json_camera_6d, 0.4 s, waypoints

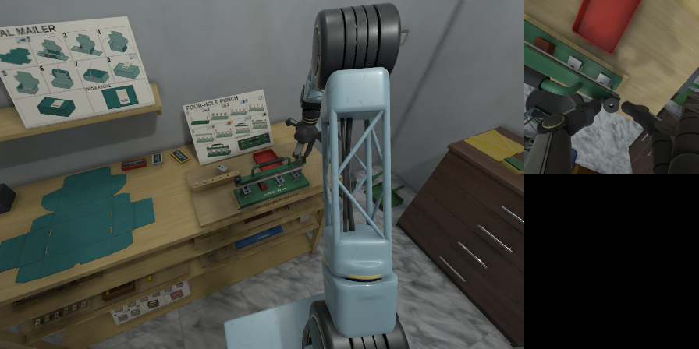R 180 -81 1032, 0 70 72, 63 -56 54, 33, tips 0 -29 176, 30 122 159, 0 27 178, -30 125 157. Camera 1636, 0 -70 -71
{"arm": {"position": [0.180, -0.081, 1.032], "rotation": [-0.778, -0.452, 0.437, 0.629, -0.557, 0.543], "gripper": 0.033, "thumb": [0.000, -0.029, 0.176], "index": [0.030, 0.122, 0.159], "middle": [0.000, 0.027, 0.178], "ring": [-0.030, 0.125, 0.157]}}

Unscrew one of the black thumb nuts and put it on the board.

{"arm": {"position": [0.180, -0.081, 1.032], "rotation": [-0.148, -0.709, 0.689, 0.989, -0.106, 0.103], "gripper": 0.034, "thumb": [0.000, -0.029, 0.176], "index": [0.030, 0.125, 0.156], "middle": [0.000, 0.027, 0.178], "ring": [-0.030, 0.126, 0.156]}}
